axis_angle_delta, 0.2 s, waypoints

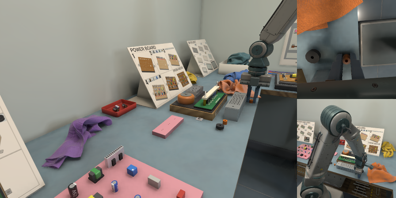R 353 -200 815, 1 0 -100, -100 0 -1, 14. Base. Camera 309 660 1105, 56 -76 -35, -81 -58 -4

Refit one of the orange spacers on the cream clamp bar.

position: 0.0 0.0 3.5; rotation: 0.97 -0.17 0.15 0.5; gripper: 1.0
base: 0.0 0.0 0.0
